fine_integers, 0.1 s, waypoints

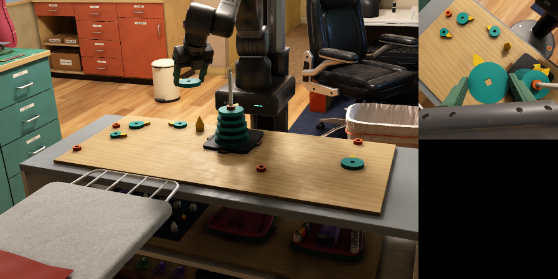R 585 -27 246, -32 -35 -88, -73 69 -1, 72. Base. Camera 1922 642 662, -84 -38 -38, -40 92 -5
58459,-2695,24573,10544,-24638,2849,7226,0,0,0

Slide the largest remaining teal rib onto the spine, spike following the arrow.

53227,3476,30645,705,-26361,116,6272,-27,28,1
